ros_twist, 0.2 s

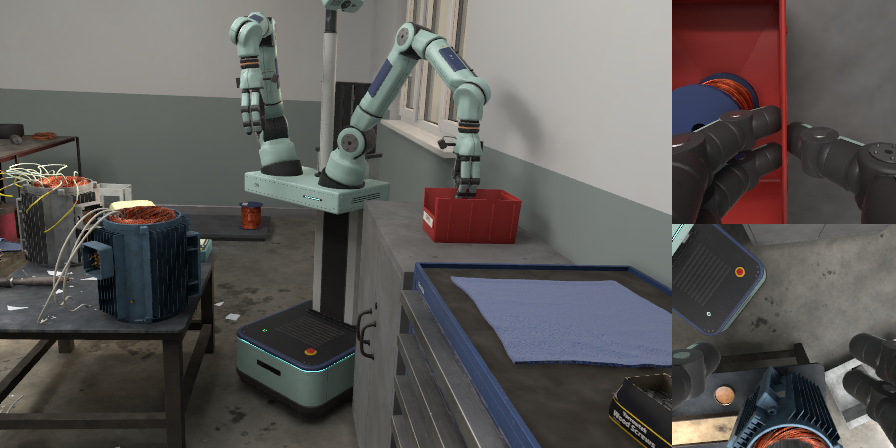R 450 129 1164, -8 11 -99, 81 58 0, 95, tips 0 -60 177, 15 58 178, -15 58 178. L 188 732 1012, 0 0 -100, -67 -74 0, 0, tips 0 10 176, 15 -8 177, -15 -10 178. Camera 1641 1476 1326, -74 -62 -26, -65 76 4

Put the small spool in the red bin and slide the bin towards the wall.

right_twist: {linear: {x: 0.000, y: 0.000, z: 0.000}, angular: {x: 0.00, y: 0.00, z: 0.00}}
right_gripper: {position: 0.095}
right_thumb: {thumb_x: 0.000, thumb_y: 0.000, thumb_z: 0.000}
right_index: {index_x: 0.000, index_y: 0.000, index_z: 0.000}
right_middle: {middle_x: 0.000, middle_y: 0.000, middle_z: 0.000}
left_twist: {linear: {x: -0.165, y: -0.012, z: 0.000}, angular: {x: -0.01, y: 0.00, z: 0.05}}
left_gripper: {position: 0.000}
left_thumb: {thumb_x: 0.000, thumb_y: 0.000, thumb_z: 0.000}
left_index: {index_x: 0.000, index_y: 0.000, index_z: 0.000}
left_middle: {middle_x: 0.000, middle_y: 0.000, middle_z: 0.000}
